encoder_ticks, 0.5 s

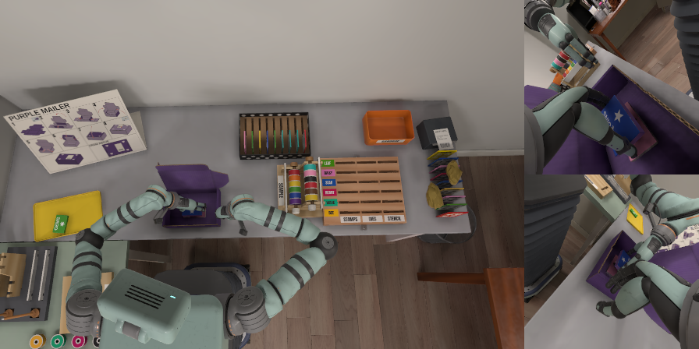R joints 54 65 -49 127 106 -80 10, 379 -145 907, -2 -15 -99, 15 98 -15, 26, tips 13 20 104, 17 59 105, 3 58 105. L joints 51 32 -46 105 95 -86 0, 420 4 855, 0 1 -100, -1 100 1, 77, tips 13 7 104, 18 -82 105, 4 -83 106. Torso joints 231. Base. Camera 177 -280 2206, 27 0 -96, -2 -100 -1
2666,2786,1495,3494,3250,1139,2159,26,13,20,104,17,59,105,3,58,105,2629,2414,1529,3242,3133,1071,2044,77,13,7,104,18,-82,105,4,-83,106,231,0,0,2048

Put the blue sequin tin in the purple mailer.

2666,2786,1495,3492,3251,1139,2158,26,13,20,104,18,59,106,3,58,105,2593,2399,1523,3209,3099,1101,1990,78,13,8,104,18,-84,105,3,-84,106,231,0,0,2048
